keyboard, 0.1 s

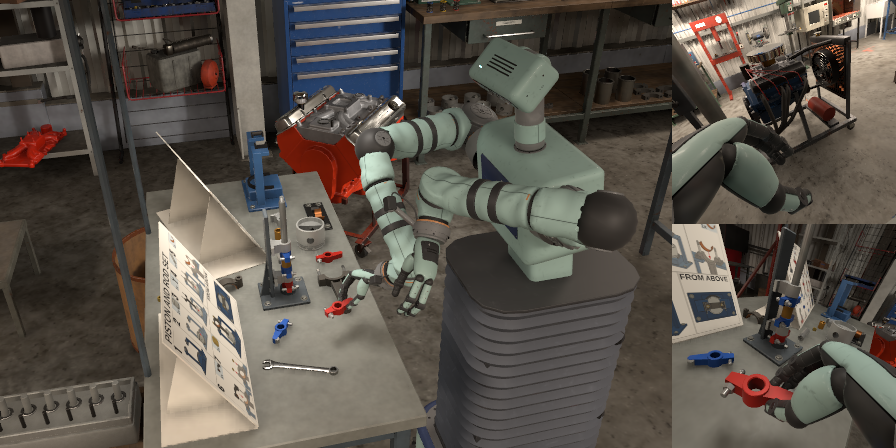R 7 992 1243, -49 85 -19, -49 -9 87, 10, tips 12 29 104, 20 51 105, 6 51 105. L 99 738 929, -47 88 -9, -21 -1 98, 38, tips 13 -14 105, 20 -65 105, 5 -64 106. Base. Camera 1074, -1 53 85, 100 2 0

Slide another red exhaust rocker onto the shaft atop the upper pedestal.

R> a11 r15 w1 q4 x10
